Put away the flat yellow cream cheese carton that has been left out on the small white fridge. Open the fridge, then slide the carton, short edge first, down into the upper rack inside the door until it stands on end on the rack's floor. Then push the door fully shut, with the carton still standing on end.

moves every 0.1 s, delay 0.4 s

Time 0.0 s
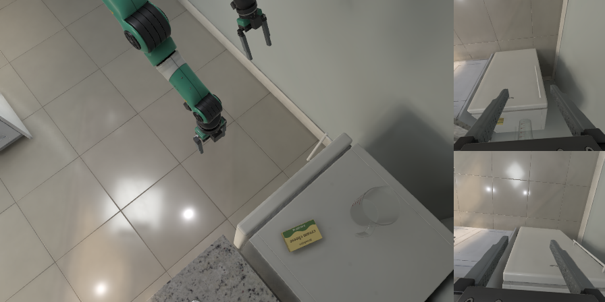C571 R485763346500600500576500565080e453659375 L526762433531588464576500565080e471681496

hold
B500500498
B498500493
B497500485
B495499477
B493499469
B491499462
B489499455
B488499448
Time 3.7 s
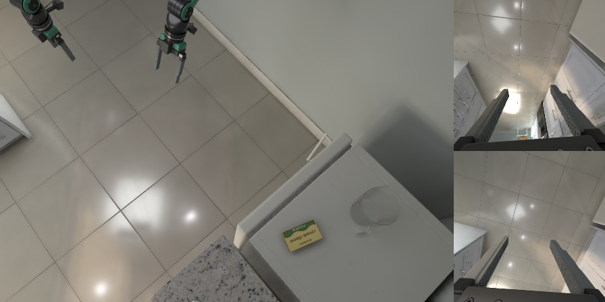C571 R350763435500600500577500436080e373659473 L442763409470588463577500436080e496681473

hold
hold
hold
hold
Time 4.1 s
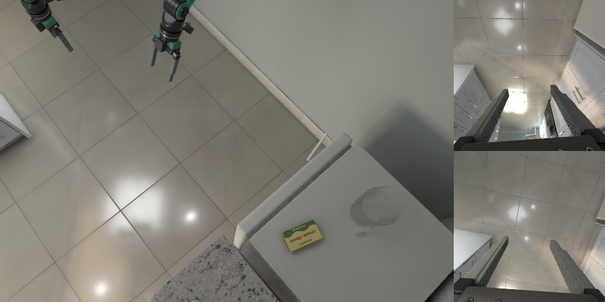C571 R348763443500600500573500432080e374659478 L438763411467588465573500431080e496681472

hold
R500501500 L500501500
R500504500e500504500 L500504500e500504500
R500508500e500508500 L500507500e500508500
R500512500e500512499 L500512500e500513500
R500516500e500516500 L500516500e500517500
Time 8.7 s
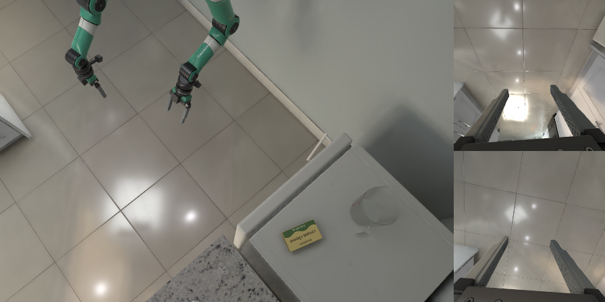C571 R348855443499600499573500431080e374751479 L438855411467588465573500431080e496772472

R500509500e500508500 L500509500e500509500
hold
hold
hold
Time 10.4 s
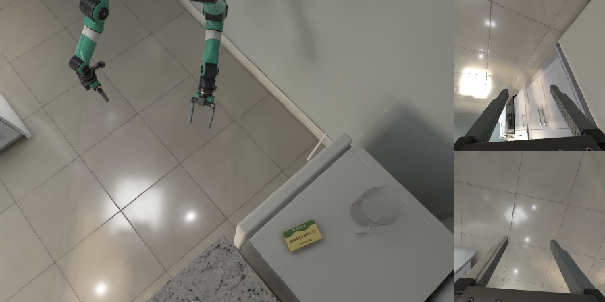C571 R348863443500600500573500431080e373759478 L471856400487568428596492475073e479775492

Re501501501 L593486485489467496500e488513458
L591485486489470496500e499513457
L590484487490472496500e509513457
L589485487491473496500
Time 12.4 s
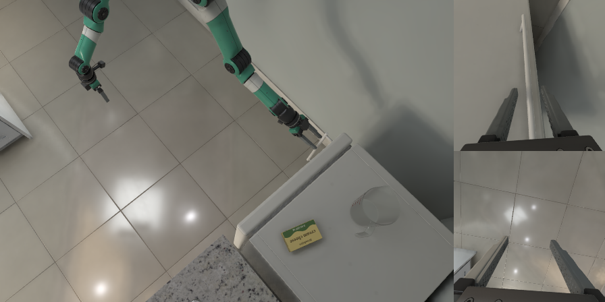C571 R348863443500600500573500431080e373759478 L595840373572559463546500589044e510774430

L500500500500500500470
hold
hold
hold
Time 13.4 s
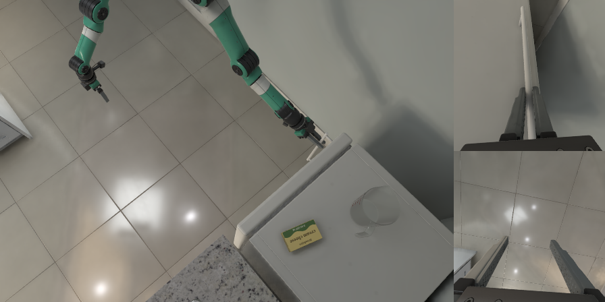C571 R348863443500600500573500431080e373759478 L598840372572559463546500589012e513771428

L452500539501493502500
L439501545501493502500
L436501543501493502500
L434501539501494502500
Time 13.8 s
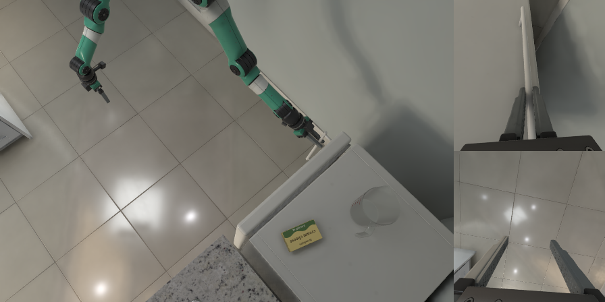C571 R349863442500600500573500431080e373759477 L595840374572560466543500590012e508776432

L430501537501494502500
L426501534501495502500
L424501530501496502500
L423501525501497502500
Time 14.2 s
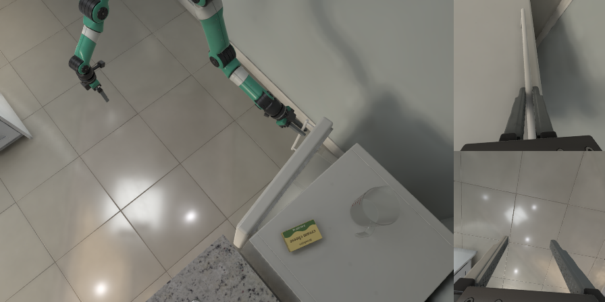C571 R348863443500600500573500431080e373759478 L575840389574561472535500594012e488784447

L422501521501498502500
L422501517
L423501512
L424502508
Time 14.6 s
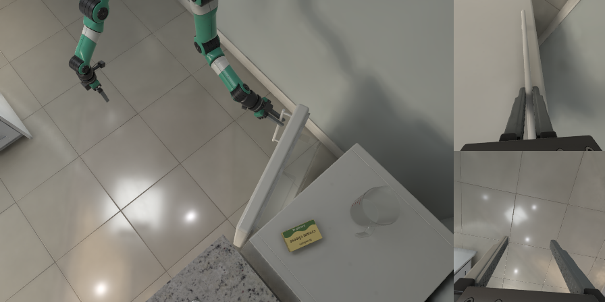C571 R348863443500600500573500431080e373759478 L551840399574563477529500596012e475784463

L424502504501502502500
L423502500
L421502496501503502500
L419502492501504501500
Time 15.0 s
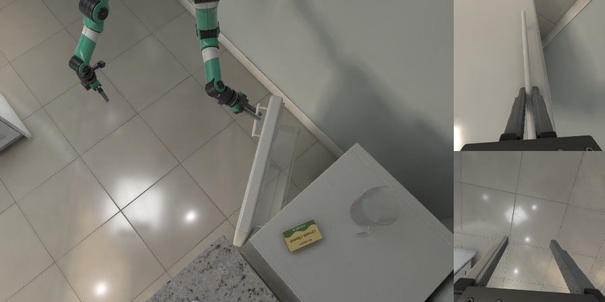C571 R348863443500600500573500431080e373759478 L527840404574563479527500596012e480782475

L418502487501505501500
L417502482501506502500
L418502478501508502500
L419502473501508502500
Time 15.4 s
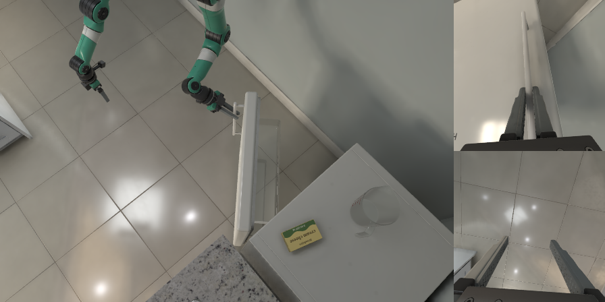C571 R348863443500600500573500431080e373759478 L503840405574564478528500596012e487784466

L420502468501509501500
L423502464501510501500
L428502462501510501500
L439502464501510501500
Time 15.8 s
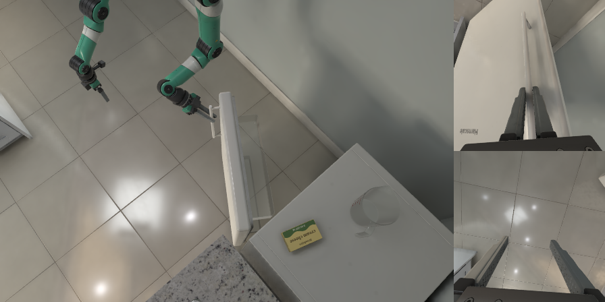C571 R348863443500600500573500431080e373759478 L477840400573564474534500594012e476784452

L452502468501509501500
L469502477
L481502484501505501500
R502500499
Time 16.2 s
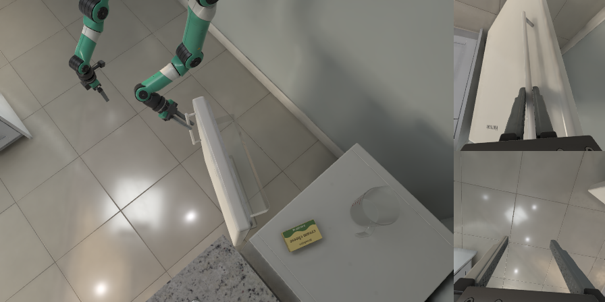C571 R347863444500600500573500431080e373759478 L454840390570564468542500591012e457779440

hold
hold
hold
L501502497501501500519
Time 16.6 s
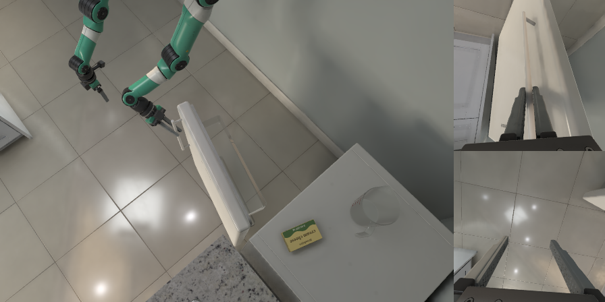C571 R347863443500600500573500431080e373759478 L445840384568564464546500589012e448775435

Re501502502
hold
L502501497
hold
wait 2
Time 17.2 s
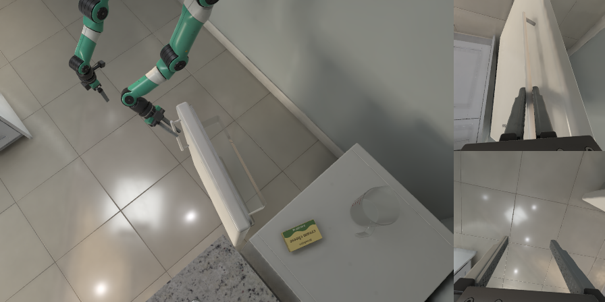C571 R348863443500600500573500431080e373759478 L445840384568564464546500589020e448774435

hold
L496500502499500500500
L491499505
L479496510498498502500
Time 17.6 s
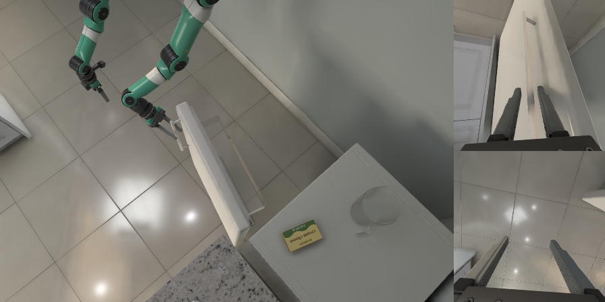C571 R348863443500600500573500431080e374759478 L445840383568564464547500588031e448774435

L468490513497494504500
L460474505490486511500
L459457493482480517500
L469443476472477521500
L484437464465478521500
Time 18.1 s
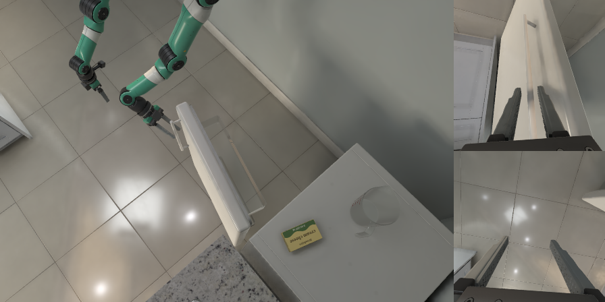C571 R348863443500600500573500431080e374759478 L441839386567565464546502589031e444773435

L502436457460479519500
L517436456458479516500
L532437458458478514500
L544438461459476512540
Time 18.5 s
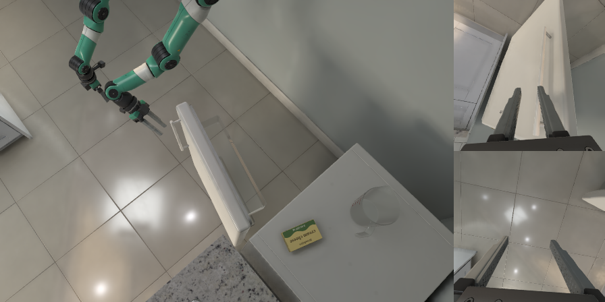C571 R348863443500600500573500431080e374759478 L430824381562569462522531592031e441770434

L555442466460474511540
L564447472462472510540
L571453479465470510535
L576459485467469509500
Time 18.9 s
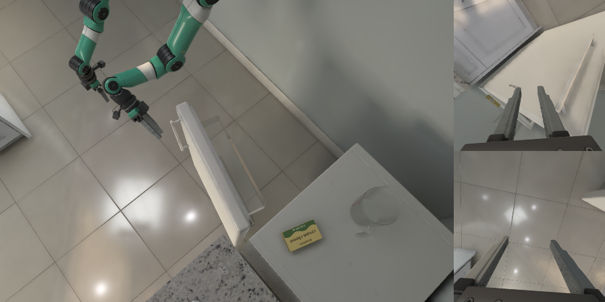C571 R348863443500600500573500431080e374759478 L436805368561559448494569572031e447773433

L580465491469467509500
L583471496471466509500
L585477501473465510500
L585482506474465510500
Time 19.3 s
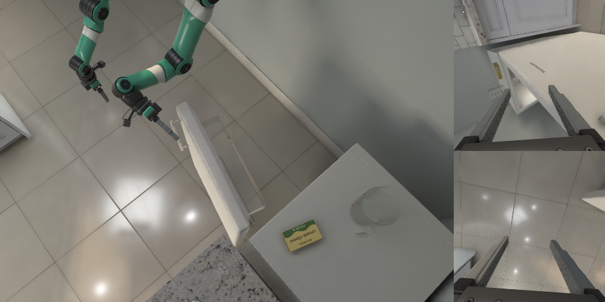C571 R348863443500600500573500431080e374759478 L457789360571547448467588534080e454776431

L585487511475464509500
L585491514475463509500
L585494517475463508500
L585496519475463508500
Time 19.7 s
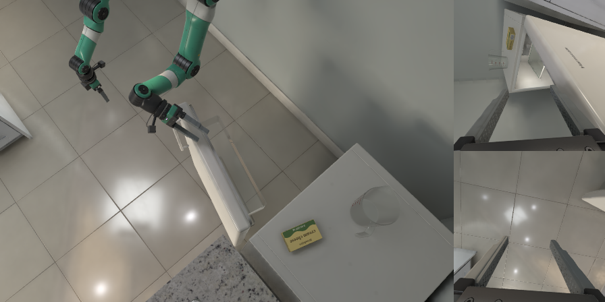C571 R348863443500600500573500431080e374759478 L482781359583543463452587492080e461777428

L584499522476463506500
L583501523477463506500
L582503524477463505500
L581503524477464504500
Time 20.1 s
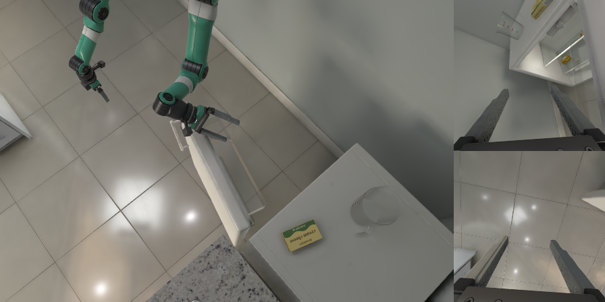C571 R348863443500600500573500431080e374759478 L508779364588544486455575451080e469777423

L581504525478465503500
L580505525478467502500
L580506525479468501500
L580506525480469501500
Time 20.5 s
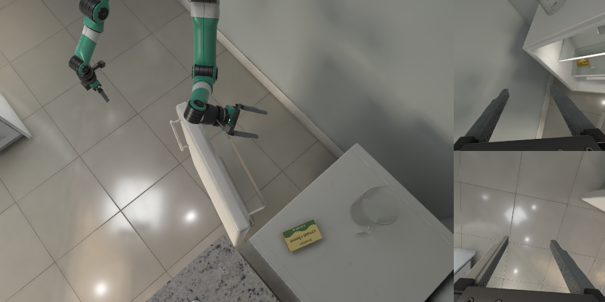C571 R348863443500600500573500431080e374759478 L534779371586550509476556420080e480775418

L580506524481471500500
L580506524481473500500
L580506523482475500500
L579506523482476500500
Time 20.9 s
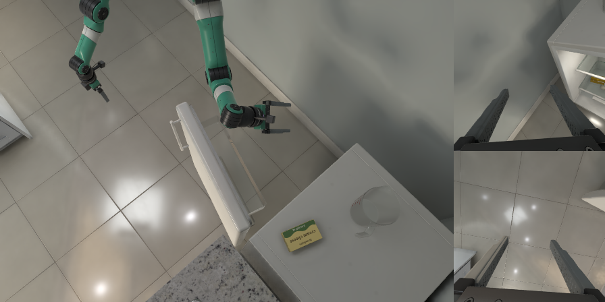C571 R348863443500600500573500431080e374759478 L559781378579556526506535407080e493770413

L578505522482478500500
L573505521483481500500
L559504518485485500500
L543503514489490501500
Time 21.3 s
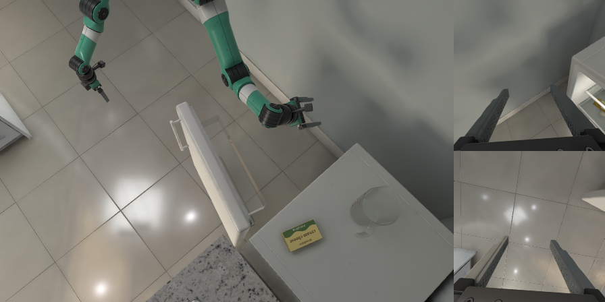C571 R348863443500600500573500431080e374759478 L583783385570562536534517407080e509762410

L525502508493494500500
hold
hold
hold
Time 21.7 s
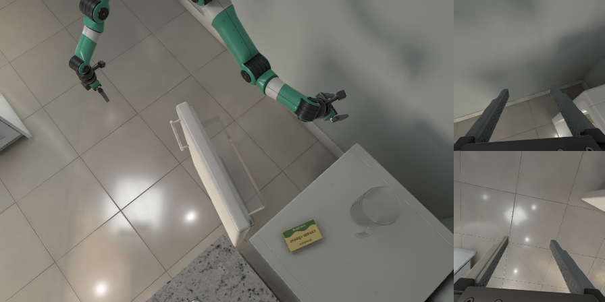C571 R348863443500600500573500431080e374759478 L603784391562568538551502414080e523751409

L501500500
hold
hold
B502501500
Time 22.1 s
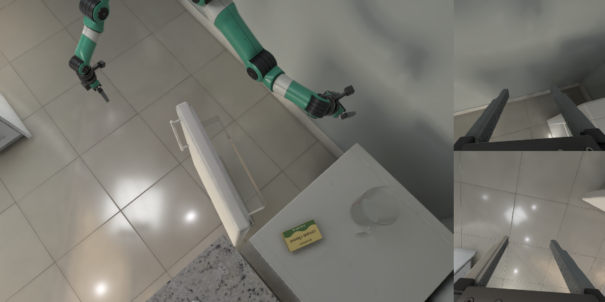C571 R348863443500600500573500431080e374759478 L606784392561569537553499415080e526749410

B508504498
B517509496
B527514493
B536519491
B544523489
B551526487
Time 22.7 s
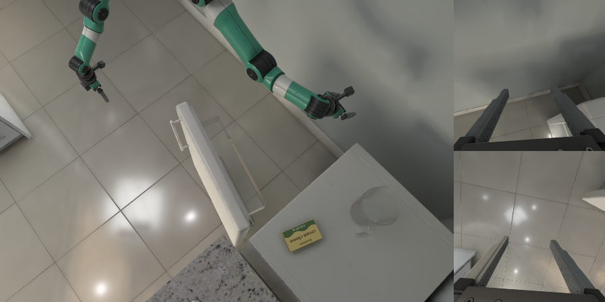C571 R347863441500600500572500431080e373759475 L605784389562569537552499415080e525749406

B556529485
B561531484
B564533484
B567534483
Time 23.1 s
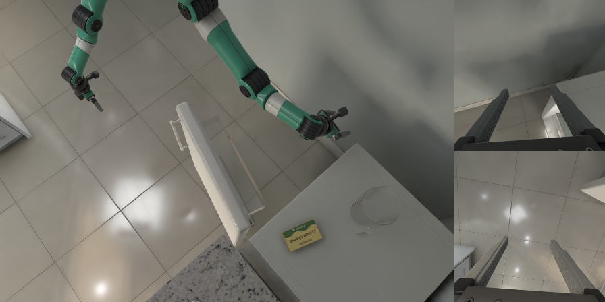C571 R340863426500600500570500429080e367759459 L597784366563569535550499413080e517749386

B567534483
B566534483
B563532484
B559530485
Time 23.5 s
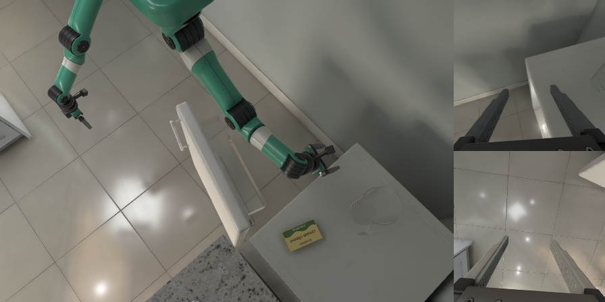C571 R329863403500600500567500426080e358759436 L583784332564569533546499411080e504749356

B554528486
B548525488
B541521490
B532516492
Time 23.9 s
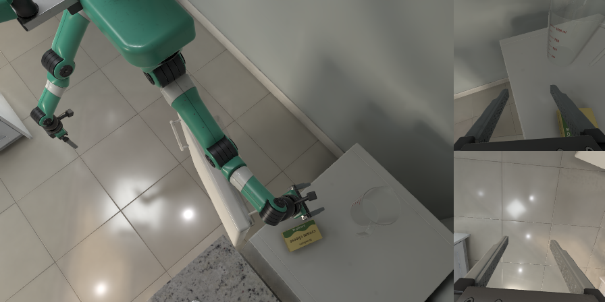C571 R317863381500600500564500423080e347759413 L568784298566569530542499409080e490749326

B523512494
L501500502 B513507496
hold
hold
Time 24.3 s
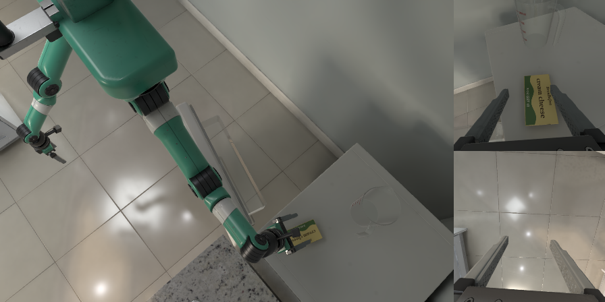C571 R308863366500600500561500421080e340759397 L556784276567569528539499408080e480749306

hold
hold
hold
hold
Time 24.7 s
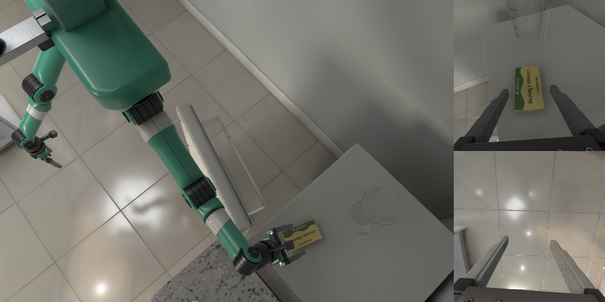C571 R307863364500600500561500421080e338759394 L554784272567569527538500408080e477749302

hold
L502503502
L505508503
L509518506
L511527506
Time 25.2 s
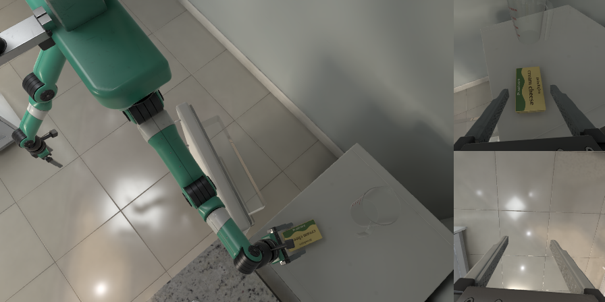C571 R307863364500600500561500421080e338759394 L554784272567569527538499408080e477749303

L511531506
L509531505
L506526503500500500500
L504520502
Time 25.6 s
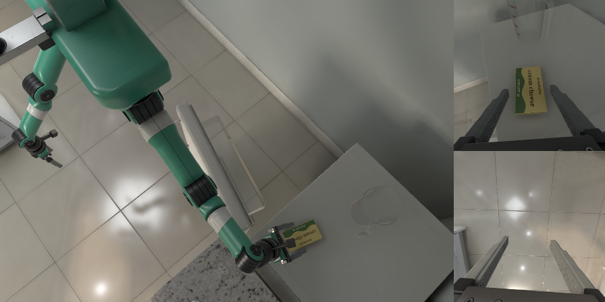C571 R307863364500600500561500421080e338759394 L556788273567569527538500408080e478749303

L502514500
L502509500
hold
hold
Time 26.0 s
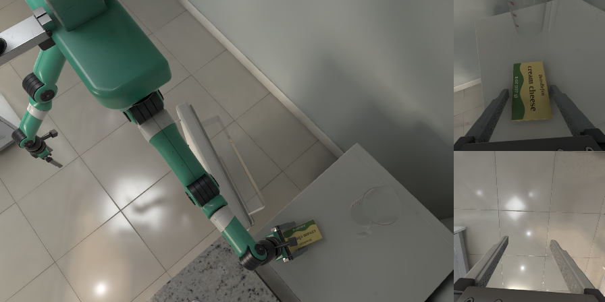C571 R307863364500600500561500421080e338759394 L559797275567569528538500408080e480748304

hold
hold
L500500500500500500497
hold
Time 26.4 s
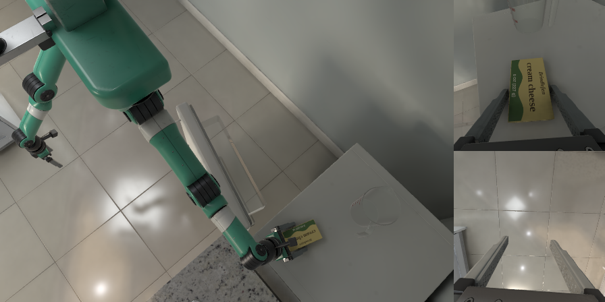C571 R307863364500600500561500421080e338759394 L559799275567569527538500408080e480747304

L500500500500500500497
L500500500500500500497
hold
L500500500500500500497
hold
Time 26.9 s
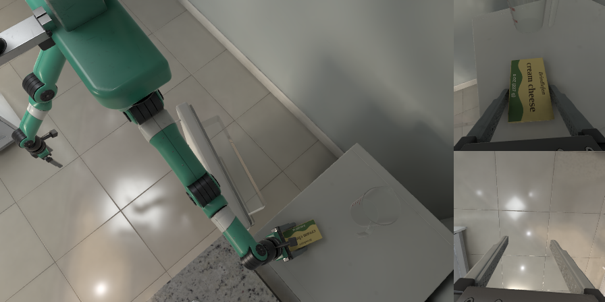C571 R307863364500600500561500421080e338759394 L559799275567569527538500408076e480747304

L500500500500500500497
hold
L500500500500500500497
hold
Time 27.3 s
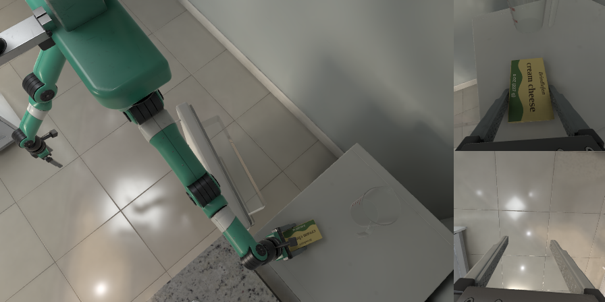C571 R307863364500600500561500421080e338759394 L559799275567569527538500408071e480747304

hold
L500500500500500500497
hold
L500500500500500500497
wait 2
L500497500
L499492499
L495479494501501498500
L488467487502503494497
L475460474503506490500
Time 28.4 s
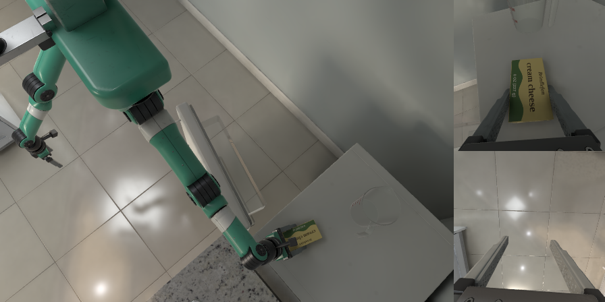C571 R307863364500600500561500421080e338759394 L559799275567569527538500408066e480747304

L462459463504508487500
L452460455504510485500
L447462451504512485500
L445464450504513484500
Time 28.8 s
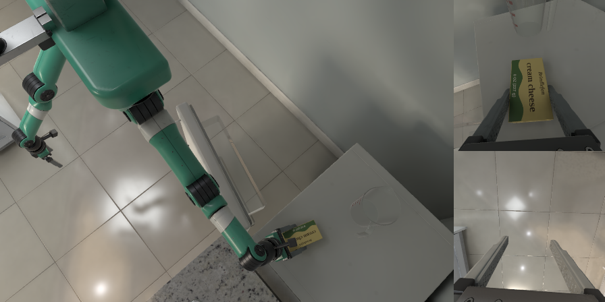C571 R307863364500600500561500421080e338759394 L557793272569567527537500407066e477750303

L444466450504515484500
L444466450504516484500
L443467450504517483500
L443467449505518482500
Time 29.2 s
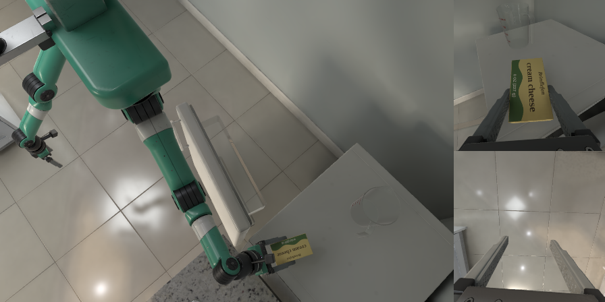C571 R307863364500600500561500421080e338759394 L543781259581555521526499403066e465753298

L443467449506518481500
L444467450507518481500
L448468453507517481500
L457474461506514484500
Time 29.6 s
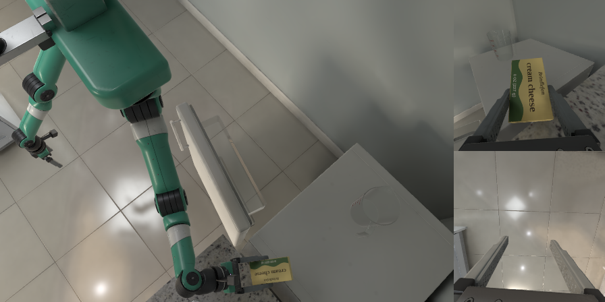C571 R307863364500600500561500421080e338759394 L525770243592539508509500400066e452754295

L469481472504510487500
L482489484
hold
hold
